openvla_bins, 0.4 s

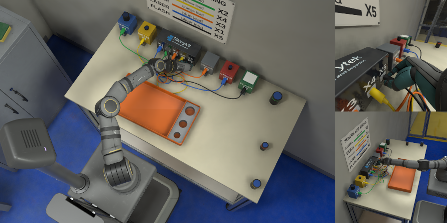R 102 -238 1757, 28 -30 91, 92 36 -16, 3, tips 12 29 104, 13 52 106, 6 38 52. Base. Camera 1619, -3 -34 -94

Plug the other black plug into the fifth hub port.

128 129 128 128 128 128 25 128 125 128 128 132 128 128 128 128 128 128 128
